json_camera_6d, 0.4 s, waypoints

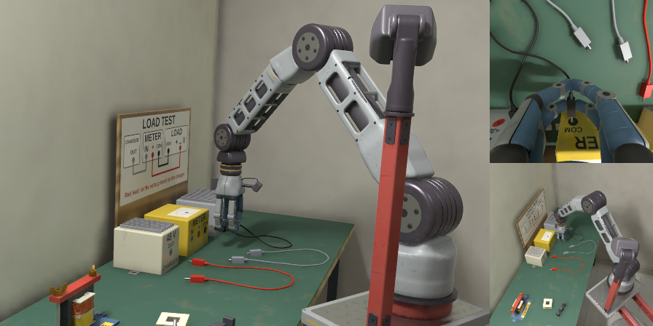R -45 178 1624, -4 99 15, -30 13 -94, 0, tips 19 -4 146, 18 5 147, -18 11 145, -18 -12 146. Base. Camera 492, 6 -99 -16
{"arm": {"position": [-0.045, 0.178, 1.624], "rotation": [0.953, 0.088, -0.291, -0.301, 0.133, -0.944], "gripper": 0.000, "thumb": [0.019, -0.004, 0.146], "index": [0.018, 0.005, 0.147], "middle": [-0.018, 0.011, 0.145], "ring": [-0.018, -0.012, 0.146]}, "base": [0.000, 0.000, 0.000]}

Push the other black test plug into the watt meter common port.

{"arm": {"position": [-0.048, 0.188, 1.624], "rotation": [0.953, 0.088, -0.291, -0.300, 0.129, -0.945], "gripper": 0.000, "thumb": [0.019, 0.028, 0.123], "index": [0.018, -0.042, 0.108], "middle": [-0.018, -0.032, 0.114], "ring": [-0.018, 0.031, 0.114]}, "base": [0.000, 0.000, 0.000]}
